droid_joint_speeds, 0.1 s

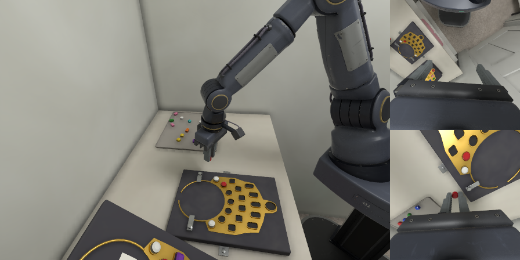R joints 8 24 -31 100 -12 43 51, 395 -469 83, 1 -10 -100, 98 20 -1, 16. L joints -42 24 5 54 -17 115 42, 376 31 467, 0 0 -100, 0 100 0, 110. Torso joints 505. Base. Camera 722 -117 518, -50 -65 -57, -77 64 -5

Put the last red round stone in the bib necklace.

[-0.41, 0.10, 0.17, 0.10, -0.21, -0.13, -0.01, 1.00, 0.00, -0.01, 0.00, 0.01, 0.00, 0.00, 0.00, 0.00, 0.000, 0.000, 0.000, 0.00]
